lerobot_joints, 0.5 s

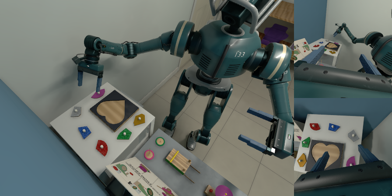R joints 13 61 25 97 -115 96 -9, 452 -543 1022, 54 4 -84, 7 -100 0, 91. L joints 43 30 -7 98 -57 89 -43, 436 135 1155, -15 -99 -7, -99 15 4, 110. Torso joints 378. Base. Camera 814 -81 1619, -56 -23 -79, -42 91 3
{"right_j1.pos": 13.4, "right_j2.pos": 61.0, "right_j3.pos": 24.9, "right_j4.pos": 97.0, "right_j5.pos": -114.6, "right_j6.pos": 95.8, "right_j7.pos": -8.9, "right_grip.pos": 83, "left_j1.pos": 42.9, "left_j2.pos": 30.3, "left_j3.pos": -7.5, "left_j4.pos": 97.5, "left_j5.pos": -56.9, "left_j6.pos": 88.9, "left_j7.pos": -43.0, "left_grip.pos": 100, "t1.pos": 377.9, "forward.pos": 0.0, "left.pos": 0.0, "turn_left.pos": 0.0}

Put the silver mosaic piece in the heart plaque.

{"right_j1.pos": 32.2, "right_j2.pos": 59.5, "right_j3.pos": 5.8, "right_j4.pos": 64.7, "right_j5.pos": -109.7, "right_j6.pos": 85.8, "right_j7.pos": -41.9, "right_grip.pos": 29, "left_j1.pos": 42.9, "left_j2.pos": 30.3, "left_j3.pos": -7.5, "left_j4.pos": 97.5, "left_j5.pos": -56.9, "left_j6.pos": 88.9, "left_j7.pos": -43.0, "left_grip.pos": 100, "t1.pos": 377.9, "forward.pos": -0.1, "left.pos": -0.1, "turn_left.pos": 0.0}
